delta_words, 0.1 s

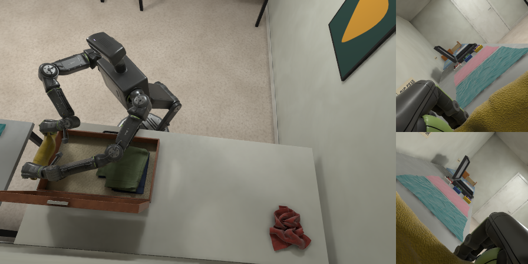R -745 1353 605, -46 89 4, -88 -46 -10, 8, tips 11 28 124, 22 49 125, 3 52 128, -13 49 122, -28 88 110. L -764 1351 383, -46 89 4, 86 46 -20, 6, tips 25 -31 123, 22 -54 127, 6 -49 127, -12 -47 122, -28 -49 109. Base. Camera 1516, 9 90 44, 99 -10 0

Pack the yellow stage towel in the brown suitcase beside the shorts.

R right 2 down 1 tipaway 0 close 8t508537485i497479490m502486492r501495497l501501500 L right 1 tipaway 0 close 6t495467485i496526488m500513493r500500500l500499500 B500500500
